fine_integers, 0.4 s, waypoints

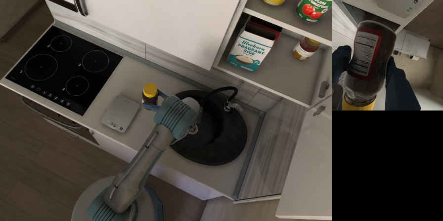R 522 119 328, -11 94 -31, -99 -11 2, 81. Camera 84 -126 1414, 38 12 -92, 43 -90 6
52179,11904,32800,-15261,13863,11207,8118

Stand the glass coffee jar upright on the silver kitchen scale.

51391,22351,22474,-18897,10662,13680,7154
